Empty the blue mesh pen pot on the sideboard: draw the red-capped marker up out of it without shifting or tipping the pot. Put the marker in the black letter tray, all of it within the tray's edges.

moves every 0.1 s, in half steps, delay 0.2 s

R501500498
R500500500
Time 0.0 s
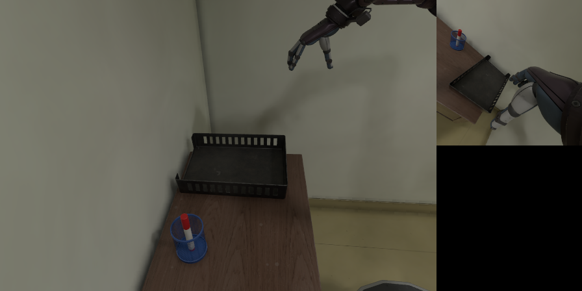C537 R556579432500600500401500515080t513490603i518589604m503590605r489590602l476588586e643546445

R499502508497504503500
R495506524491512507500
R495514543484520513500
R491526560479528518500
R486538572471534521500e517576528
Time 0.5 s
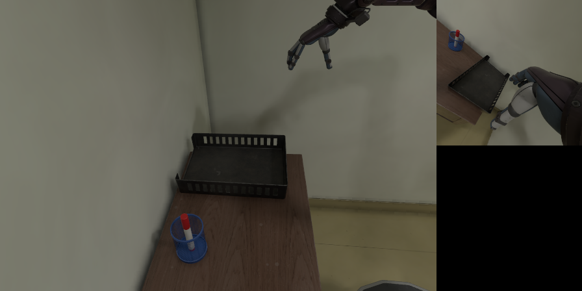C537 R556579434498600497402499517080t513490603i518589604m503590605r489590602l476588586e644548446

R480554578464540523500e514588526
R472572575459542523500e507608526
R459594566456542522500e489624524
R441610544454538521500
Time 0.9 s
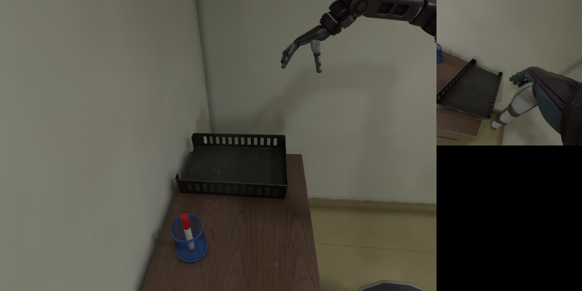C537 R553586447483597481408492539080t513490603i518589604m503590605r489590602l476588586e647562451

R422624516452534521500
R401626480453528519500e429644491
R380624439453520517500e406638478
R364608401458512516500e391610466
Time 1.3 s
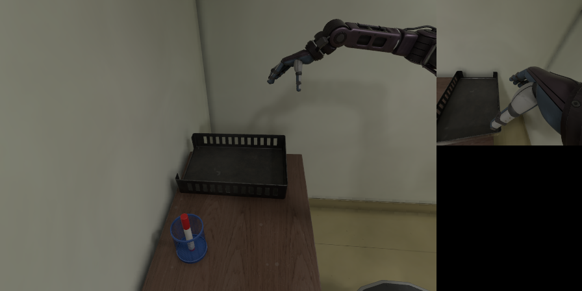C537 R542605456463584460422496563080t513490603i518589604m503590605r489590602l476588586e643585454

R357586362464504517500e379592451
R354562329469496514500e370572437
R362536307476490514500e369550428
R377512295484484515500e373530423
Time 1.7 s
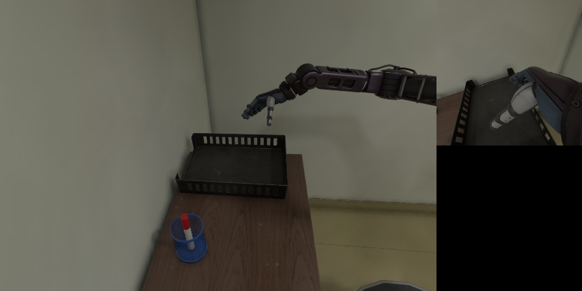C537 R517626439451565442428508569080t513490603i518589604m503590605r489590602l476588586e623608448

R396492291489482517500e382514420
R417476303494480517500e397500422
R437468317496480516500e410488426
R457466339499482515500e428484435
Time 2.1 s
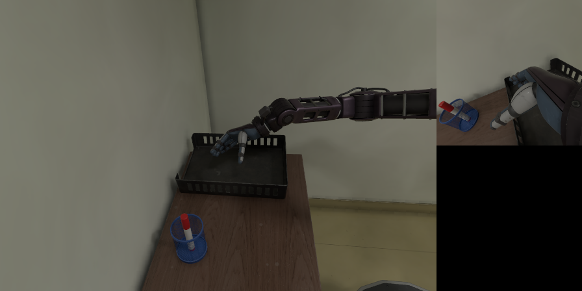C537 R493630401452552429421509561080t513490603i518589604m503590605r489590602l476588586e598615434

R473470371500484511500e445484448
R484476405501488509500e461486460
R492484442500492506500
R498490471
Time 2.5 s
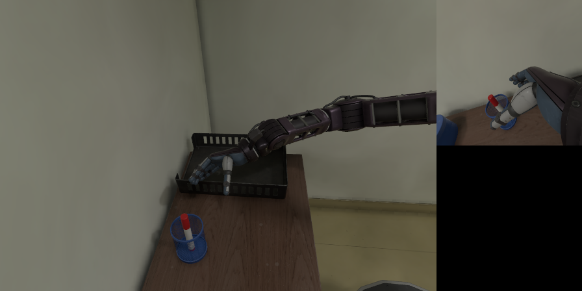C537 R484624370456546423414502550080t513490603i518589604m503590605r489590602l476588586e584613421

hold
hold
hold
hold
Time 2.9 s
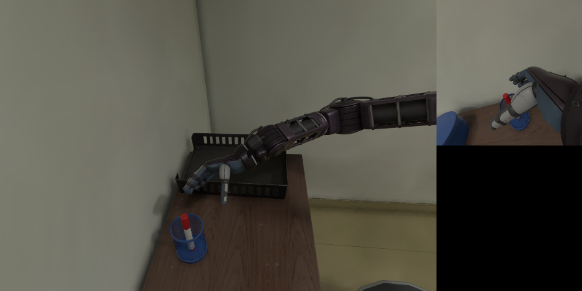C537 R482622362458545421412500547080t513490603i518589604m503590605r489590602l476588586e581612417

R501498496
hold
hold
R503498497
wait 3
Rm500497500
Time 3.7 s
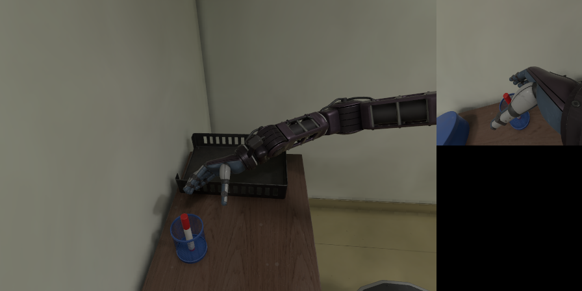C537 R483622362458545421412500547080t513490603i518589604m503590605r489590602l476588586e581612417

Ri498500500m500480498r500487501l500496502
Ri496500500m501457483r500463494l502476506
Ri496500500m502454463r502448471l505451493
Ri497500500m501472464r502460456l506451469
Rm501490478r502484464l504473462
Rr501497484l501494472
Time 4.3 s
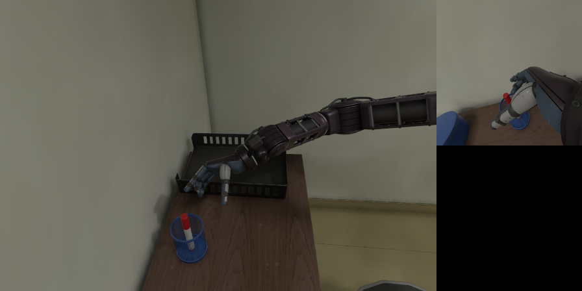C537 R483622362458545421412500547065t513490603i514589604m504547587r489551594l478560591e581612417

Rm500499495l500500491
R501500498t500503501i500497501r500500496l500500496
R487506506t500512501i500489501
R468514516t500511501
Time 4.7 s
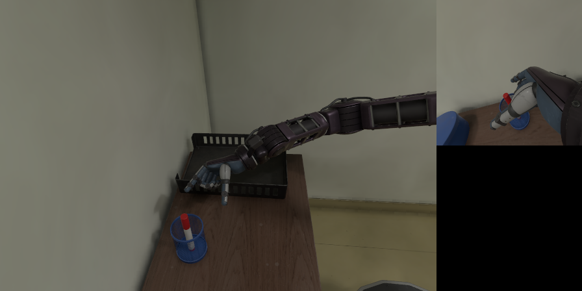C537 R483622362458545421412500547060t513489603i513589604m505537565r492533559l482532552e581612417

R457526514t500512500i500487500
R454536502t500511500i500489500
R462542486t500505500i500494500
R470540478t500502500i500499500
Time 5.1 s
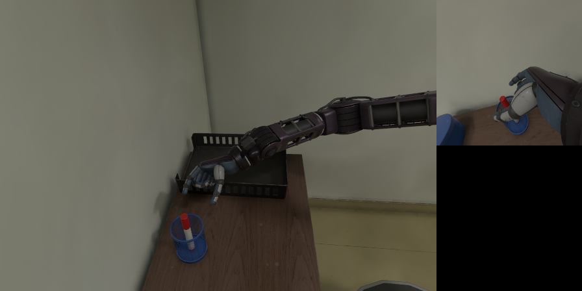C537 R478625364458545421412500547042t513502605i513576605m505537562r492534555l482532550e578610415

R477536477t500509500i500491500l500501499
R483532477t499500500i500498500
R488524481t500508499i500490499
R492518482t500499500i500503500l501500500
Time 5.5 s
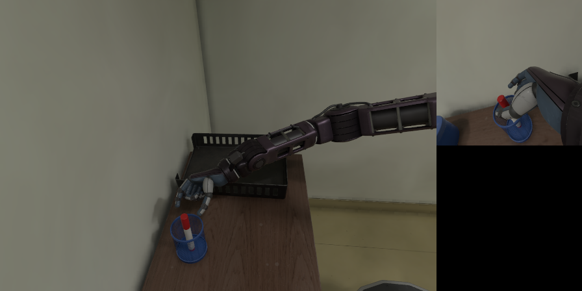C537 R471633361458545421412500547031t513509605i513568605m505537562r492534555l482533550e574610406

R496510488t500499500
hold
hold
hold
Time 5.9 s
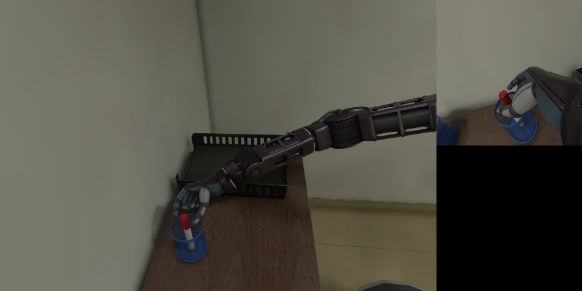C537 R469637358458545421412500547028t512511605i513567605m505537562r492534555l482533550e572611401

Rt500504500i500496500
Rt500506500i500495500
Ri500495500
Rt500505500i500495500
Rt500504500i500495500
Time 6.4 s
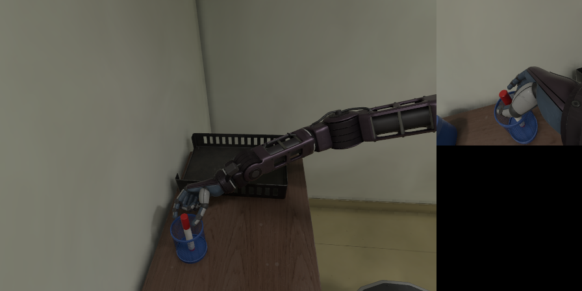C537 R469637358458545421412500547024t512514605i513565605m505537562r492534555l482533550e572611401

Rt500504500i500495500
Rt500505500i500495500
Rt500505500i500495500
Rt500505500i500495500
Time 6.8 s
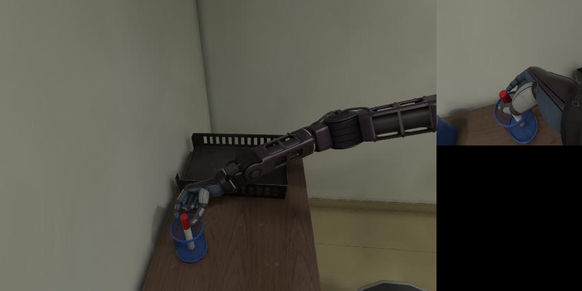C537 R469637358458545421412500547016t513519605i513559605m505537562r492534555l482533550e572611401

Rt500505500i500495500
Rt500505500i500495500
Rt500503500
Rt500505498i500495498
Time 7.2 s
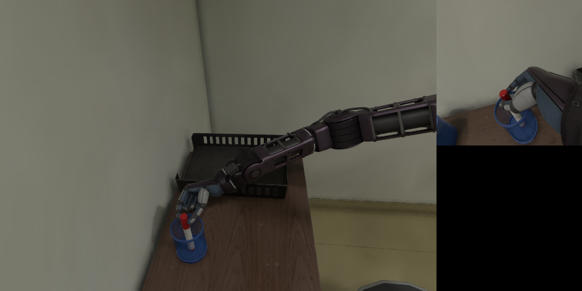C537 R469637358458545421412500547008t513525605i513554606m505537562r492534555l482533550e572611401

Rt501507497i501492497m500500497r500500497l500500498
hold
Rt500509498i501492498l500500498
Rm500500497r500500498l500500498
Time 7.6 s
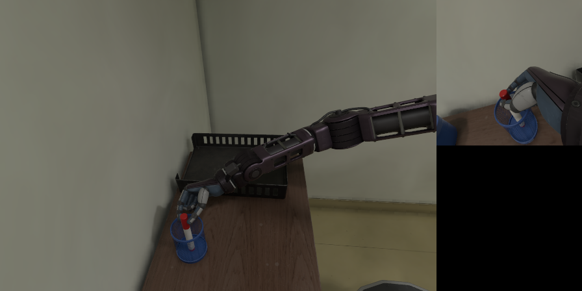C537 R469637358458545421412500547006t513525604i513552605m505537561r492534555l482533549e572611401

Rr500500498
hold
Rt501508498m500500497r500501498l500501498
R501492498
R501474498
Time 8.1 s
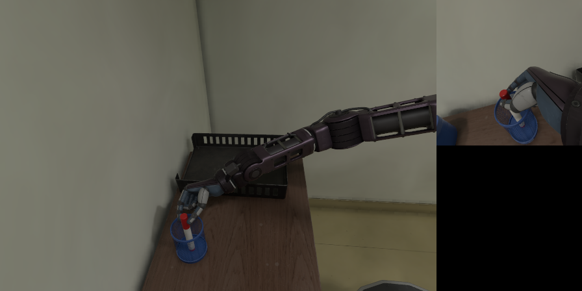C537 R469637358458545421412500547006t512526605i513552606m505537557r492534551l482533546e572611401

R501452498
R503430499e496470522
R503414497e494460523
R503404497
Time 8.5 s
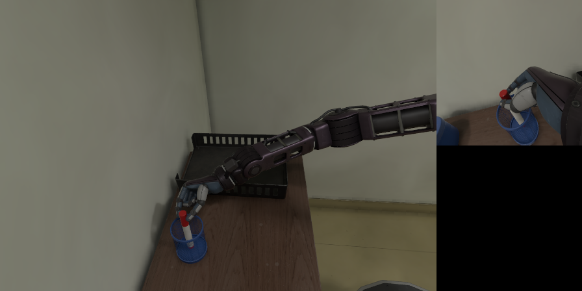C537 R469633358458545421412500547006t512526605i513552606m505537555r492535550l482534545e572610402

R503406497
R501414496
R501432498
R503462499
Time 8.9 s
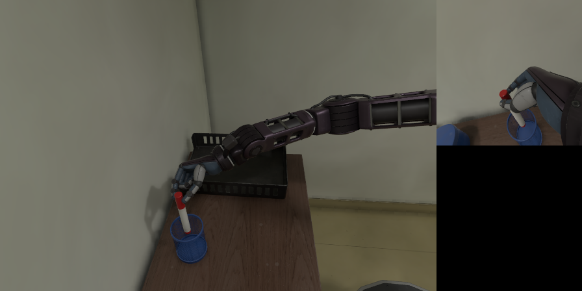C537 R469616358458545421412500547006t512526605i513552606m505537555r492535550l482534545e571602406

hold
hold
R501498496
hold
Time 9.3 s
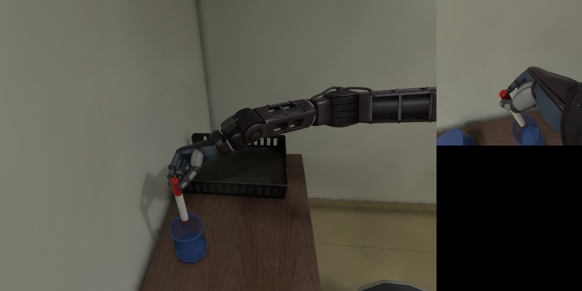C537 R469607358458545421412500547006t512526605i513552606m505537555r492535550l482534545e570598407

hold
hold
R501498496
hold
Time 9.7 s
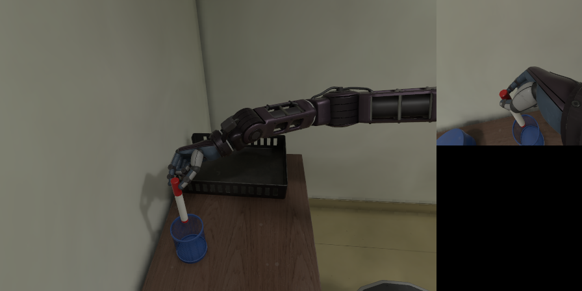C537 R469607358458545421412500547006t512526605i513552606m505537555r492535550l482534545e570598407

hold
hold
hold
hold
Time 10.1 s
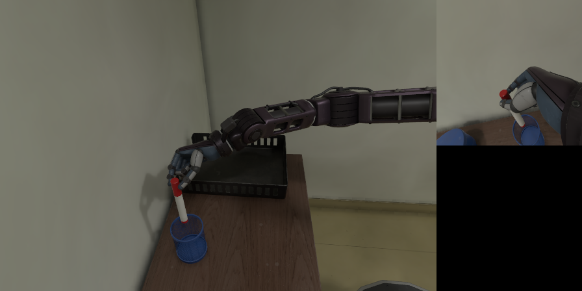C537 R469607358458545421412500547006t512526605i513552606m505537555r492535550l482534545e570598406

R514498524509502493500
R526498550517506487500
R537502578526508482500
R543508586527508478500e527466559
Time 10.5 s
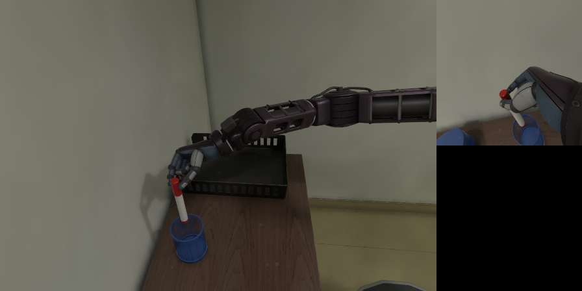C537 R469607359458547422412501548006t512526605i513552606m505537555r492535550l482534545e570598407

R545514591531508475500e527468555
R545518591531510475500e525472548
R542526588532510476500e522480538
R539530585531510475500
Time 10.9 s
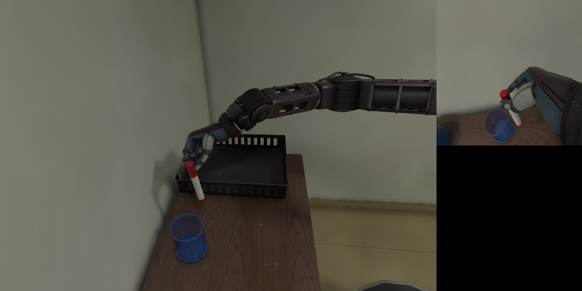C537 R477609376461565434415503553006t512526605i513552606m505537555r492535550l482534545e575592418

R538538582531510473500
R537542580531510475500
R534548574532510476500
R532552569531510475500
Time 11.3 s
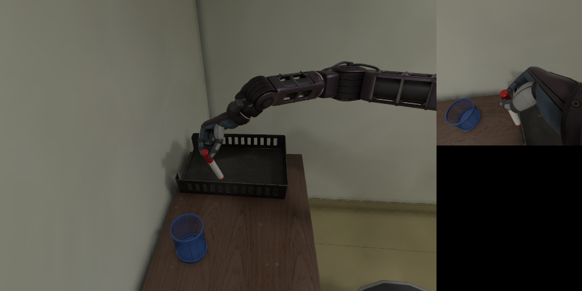C537 R484616393470582451420505559006t512526605i513552606m505537555r492535550l482534545e580589425

R530556564531510475500
R527562561531510475500
R523566553532508476500
R519570546531508475500e485506482
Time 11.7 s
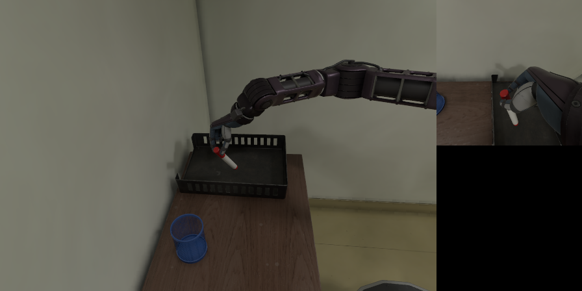C537 R491626408481594471425505566006t512526605i513552606m505537555r492535550l482534545e581589427

R516572538530510477500
R512570532529510479500
R509566522527508480500
R505558515523506483500
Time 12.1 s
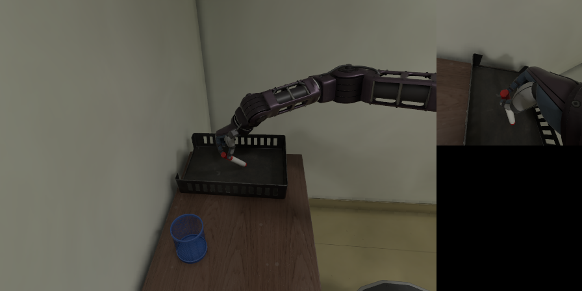C537 R495640419496600491429503571006t512526605i513552606m505537555r492535550l482534545e579591424

R504554508515504488500
R502552505
R503550503
R501546503
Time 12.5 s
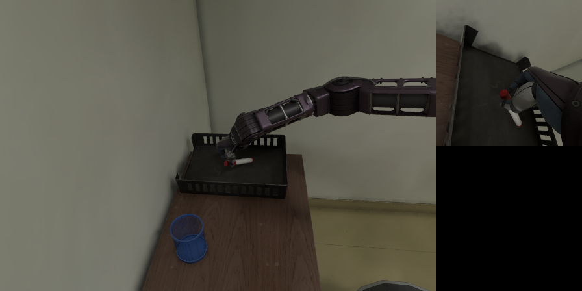C537 R496652423507600506433500574006t513526605i513552606m505537555r492535550l482534545e575596417

R499540497
R497530497
R500516496
R501504498
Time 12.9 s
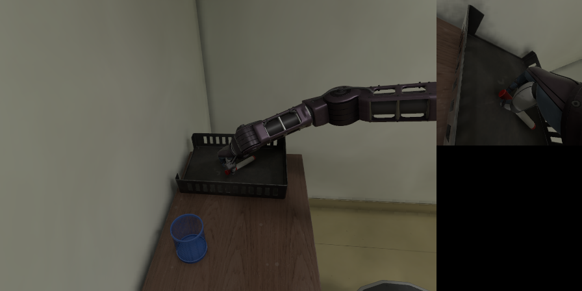C537 R496662424508599507433500574006t513526605i513552606m505537555r492535550l482534545e574601413

R503498499
hold
hold
hold
hold
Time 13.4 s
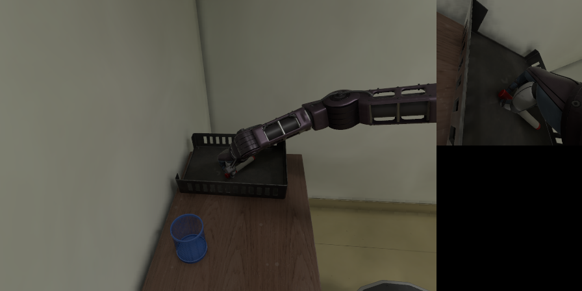C537 R496664424508599507433500574006t513526605i513552606m505537555r492535550l482534545e574603412

R500498500
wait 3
R503496499t500504499i501496499
R503492499t501500500i500499500
R503484499t500498500i500502500
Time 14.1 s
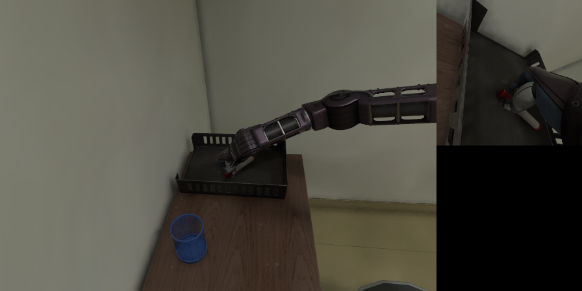C537 R495664424508599507433500574006t513526605i513552606m505537555r492535550l482534545e574603412

R501472496t500496500i500504500
R503458497t500490500i500511500m500500502r500500501l500500501
R503444497t500480500i500521500m500498503r500499502l500499503
R508430496t500479500i500522500m500498504r500498503e506460525
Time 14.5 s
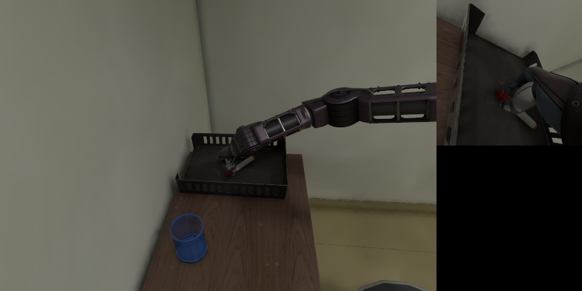C537 R496661424508599507433500574011t513522605i513555606m505537555r492535550l482534545e574601413

R510418495m500500505r500498503l500500502e507450528
R517418495i500506499m500501504r500500502l500500501e512444532
R519422494m500501503r500500502l500500501e511440528
R526436493l500500501e512442526
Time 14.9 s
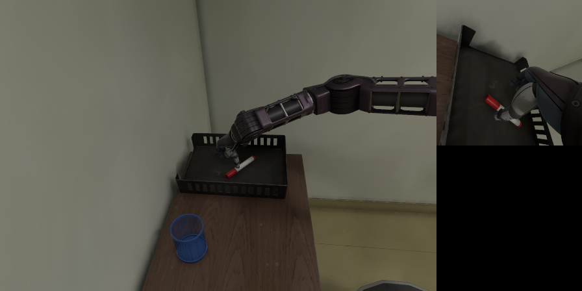C537 R497647424507599507433500574043t512501605i513578606m505536560r492533553l482534548e575594418

R527446491r500500501l500500501e514452524
R520470492r500501501l501499502e511474517
Re504490508
R503498499
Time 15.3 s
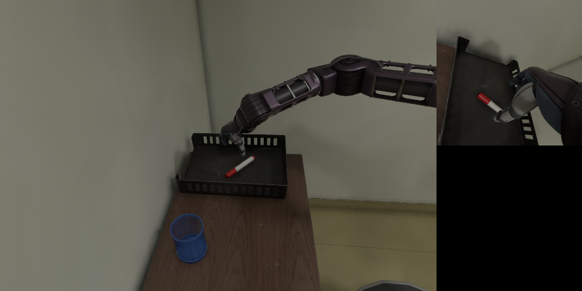C537 R501636423507599507433500574045t513500605i513579605m505536562r492533555l482533549e578584423

hold
hold
hold
hold
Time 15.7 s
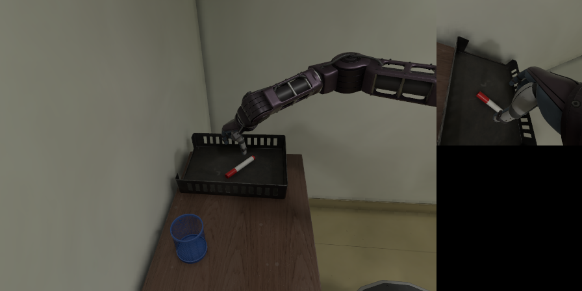C537 R502635423508599507433500574045t513500605i513579605m505536562r492534555l482533550e579582424

hold
hold
hold
hold
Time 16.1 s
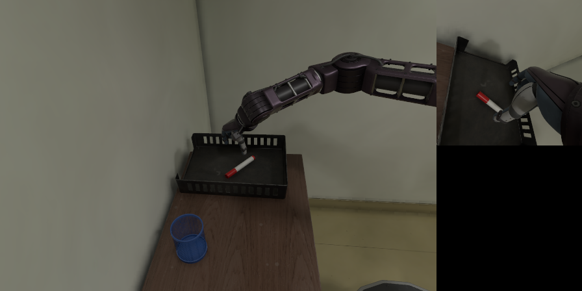C537 R502635423508599507433500574045t513500605i513579605m505536562r492534555l482533550e579582424

hold
hold
hold
hold
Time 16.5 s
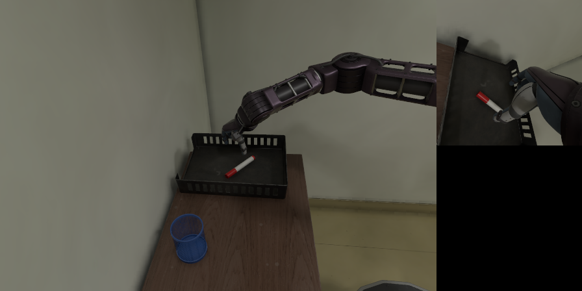C537 R502635423508599507433500574045t513500605i513579605m505536562r492534555l482533550e579582424

done
